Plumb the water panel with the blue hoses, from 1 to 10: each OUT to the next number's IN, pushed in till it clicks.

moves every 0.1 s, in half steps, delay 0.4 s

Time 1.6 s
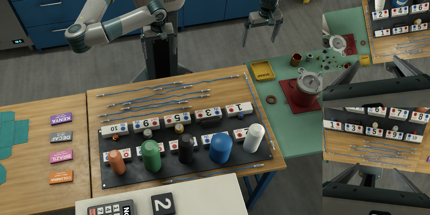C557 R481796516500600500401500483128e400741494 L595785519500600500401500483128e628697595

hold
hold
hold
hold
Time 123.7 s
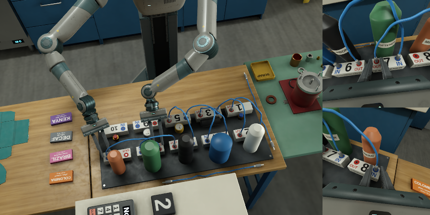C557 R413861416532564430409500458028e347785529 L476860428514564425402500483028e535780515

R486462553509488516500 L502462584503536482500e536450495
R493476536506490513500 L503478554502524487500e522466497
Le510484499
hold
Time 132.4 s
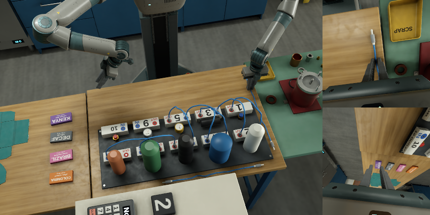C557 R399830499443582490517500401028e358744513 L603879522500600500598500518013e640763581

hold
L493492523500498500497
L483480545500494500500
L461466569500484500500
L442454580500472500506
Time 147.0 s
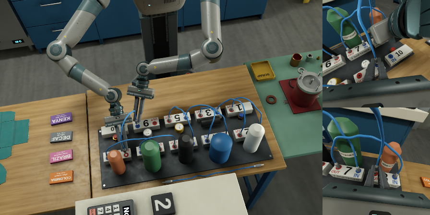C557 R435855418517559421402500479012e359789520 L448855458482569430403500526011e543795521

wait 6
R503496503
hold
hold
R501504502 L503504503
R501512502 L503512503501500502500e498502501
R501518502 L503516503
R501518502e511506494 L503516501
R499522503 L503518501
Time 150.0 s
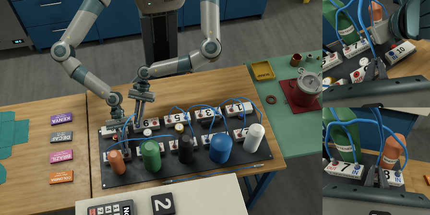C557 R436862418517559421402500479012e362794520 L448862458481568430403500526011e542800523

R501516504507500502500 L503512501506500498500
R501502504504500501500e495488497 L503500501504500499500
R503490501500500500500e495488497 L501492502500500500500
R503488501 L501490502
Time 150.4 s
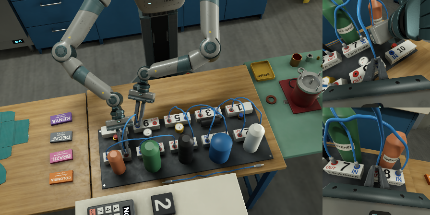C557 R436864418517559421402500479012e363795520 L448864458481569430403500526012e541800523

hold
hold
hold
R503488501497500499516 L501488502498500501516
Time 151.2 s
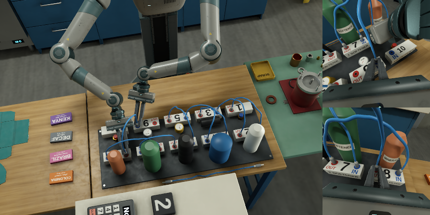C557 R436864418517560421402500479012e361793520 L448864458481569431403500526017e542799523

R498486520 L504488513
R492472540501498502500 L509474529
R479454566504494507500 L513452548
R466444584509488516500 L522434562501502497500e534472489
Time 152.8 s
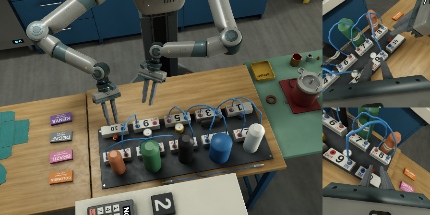C557 R420844451512581442418475448028e341767530 L464834472478580444413509548028e562776517

R468474576525470538500 L573442485516526484500
R469476573524470536500 L576444482516526484500
R472476570524470536500 L577448479516526484500
R473478567524470536500e518470477 L579452477516526484500
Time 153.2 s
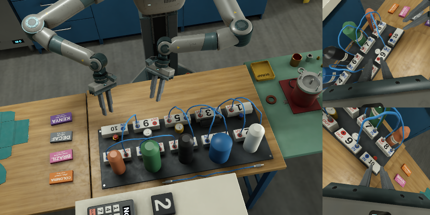C557 R413839463504589455433469432028e338760532 L474824471479586454422513561028e571762517

R475478565524470536500 L580456474516526484500
R478480562524470536500 L579460472516526484500
R479480559524472536500 L581464470516526484500
R480482557524472536500 L580466468516526484500
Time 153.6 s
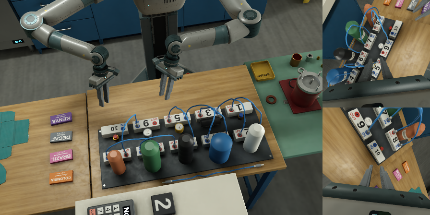C557 R409836475492594467452467418028e338756532 L486816468481592465433514573028e579751519

R481482552524472536500 L579470466516526484500
R482482548524470536500 L579474466516526484500
R485484545524470536500 L577480465516528484500
R486486542524470536500 L575482465516528484500
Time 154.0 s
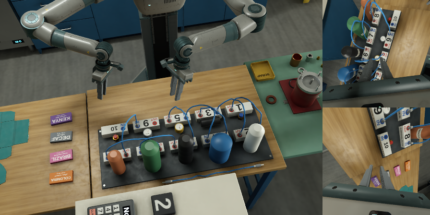C557 R405833484478595477473472408028e341752528 L498810463485596476445512583028e583746521

R489486537524472534500 L570488469516528484500e469486487
R490488535523472532500e553478456 L564490471516526484500e459486484
R491492530520476529500e552466458 L557496473515524487500
R492494526517478526500 L548498478513520487500
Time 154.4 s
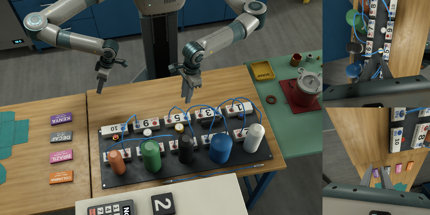C557 R402830491463592485493481402028e346749523 L510806456490599487459508591028e583743521

R493498523513484521500 L539504483508516491500
R494504521509488514500 L530510490506510494500
L519508494
L510504499
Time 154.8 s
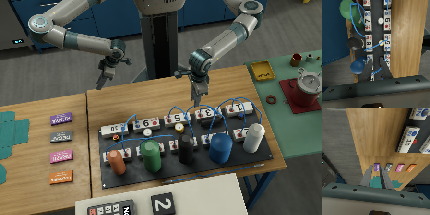C557 R400829496450586489510493401028e353746516 L520805451497600497473502596028e578740519

R499500504501500502500
R501498504
hold
hold
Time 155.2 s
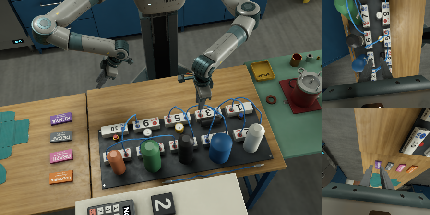C557 R399830499444582490517499401028e358745513 L524806449500600501479499598028e575740518

B502500500
B508500500
B517500500
B526500500
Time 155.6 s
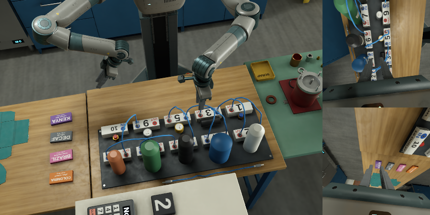C557 R399830499443582490517500401028e358745513 L525806449500600501479499598028e575741518

L503504495500500500500 B534500499
B540500499
B544500500
B547500500
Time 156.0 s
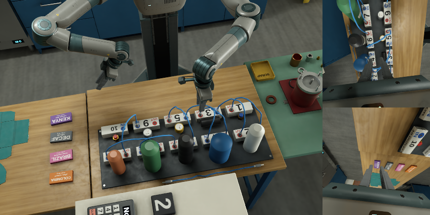C557 R400829495444582490517499401028e359745509 L525806445500600500479500598028e575741515

B548500499
B548500499
B546500500
B542500500
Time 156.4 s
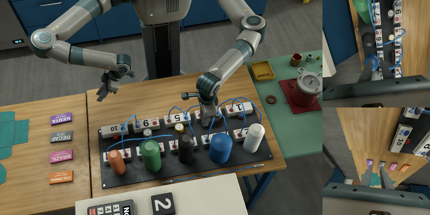C557 R403830477443582490517500401028e361745493 L528807426500600500479500598028e578741498

B536500500
B529500500
B521500500
B513500500
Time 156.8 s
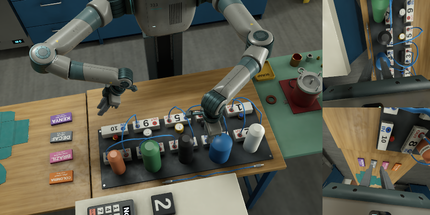C557 R406830456443582490516500401028e364745473 L531807405500600500479500598028e581741477

hold
hold
hold
hold
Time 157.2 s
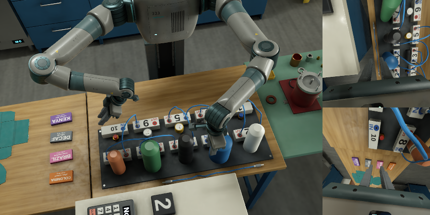C557 R408830445443582491516500401028e367745460 L533807394500600500479500598028e584740464

hold
L506486506508498504500
L510468518515494508500
L516450529525488513500
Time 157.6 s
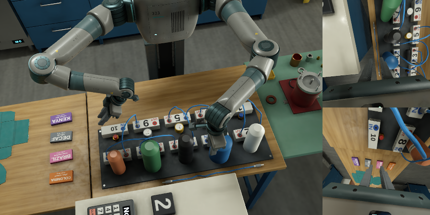C557 R408829445444582490516500401028e367745459 L533806394500600500479500598028e584740463

L518444536532486515500
L516440543538484519500
L513438548542482520500
L510440556543482522500
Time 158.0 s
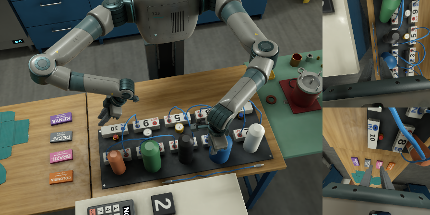C557 R408830445443582490516500401028e367745458 L534804395498600505478495597028e583740463

L508444563545482521500
L501458575545482521500e497504497
L492482580542482520500e516512503
L482532569530488514500e525532505
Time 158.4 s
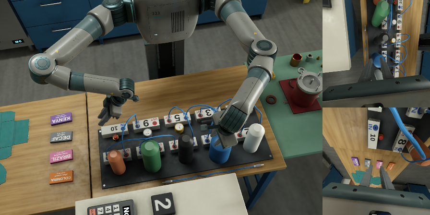C557 R408830445443582490516500401028e367745458 L536795401487596525470472591028e581739462

L475584548513494506500e527554506
L475624521497502499500e510566499
L479642499485508492500e501566497
L483648480475510489500e490562495
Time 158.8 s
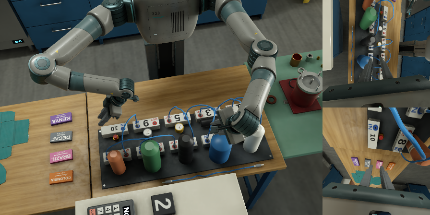C557 R408830445444582490516500401028e367745458 L536789412473586544466449579028e582739463

L490650468469514487500e486558496
L497650459463514484500
L502648453461516483500
L504648448458516482500
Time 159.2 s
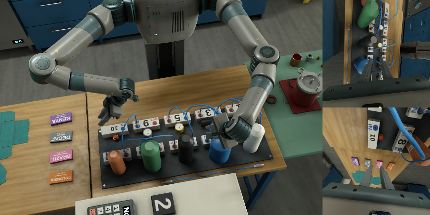C557 R408830445443582490516500401028e367745458 L532808415474586544466450580028e586748463

L508646445458518480500
L512642446458518480500
L513636448460516481500
L512620454469512487500
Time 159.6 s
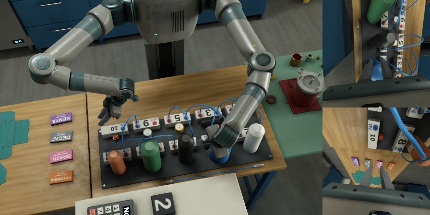C557 R408830445443582490516500401028e367745458 L531832408485595528470468590028e584757463

L511602463476508491500
L511580475486506494500
L508558487
L504534494
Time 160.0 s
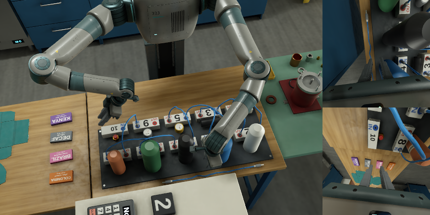C557 R408830445443582490516500401028e367745458 L533855399497600508477491597028e581767463

hold
hold
hold
hold
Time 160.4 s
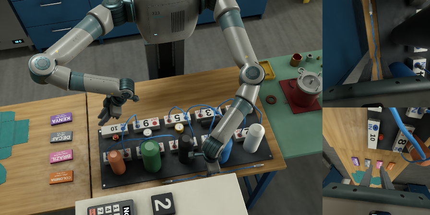C557 R408830445443582490516500401028e367745458 L534868395500600501480499598028e578775464

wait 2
L503518501500498500497
L503536501
L501548502500500500497
L501548504
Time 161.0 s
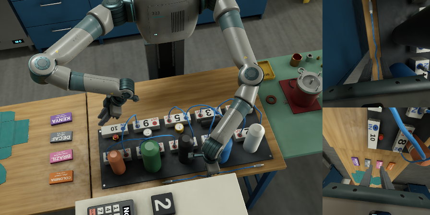C557 R408830445443582490516500401028e367745458 L534870394500600500480500598028e577776464

L501536504498500501497
L501524504
L501514504
hold
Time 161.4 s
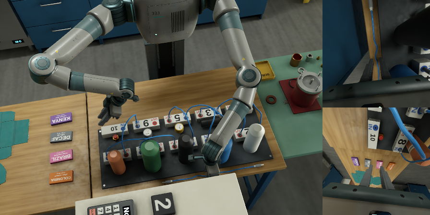C557 R408830445443582490516500401028e367745458 L534875394500600501479499598022e575779464

L501500502
L501500502500500500497
hold
L501500502500500500497
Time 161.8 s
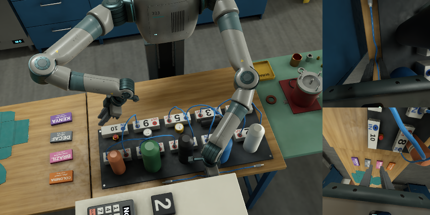C557 R408830445443582490516500401028e367745458 L534879394500600500479500598019e574782465

hold
L501500502500500500497
hold
L501500504500500500497
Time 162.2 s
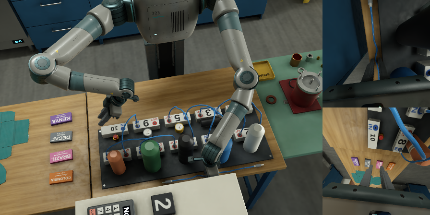C557 R408830445443582490516500401028e367745458 L534879394500600500479500598013e573782465

hold
hold
hold
L501476504
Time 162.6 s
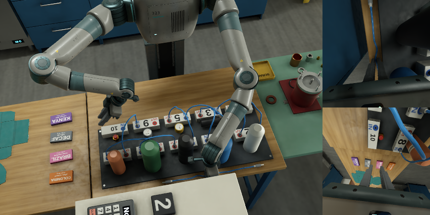C557 R408830445443582490516500401028e367745458 L534879394500600500479500598006e573782465

L501448504
L503410501
L501382504
L501362504
L502350506
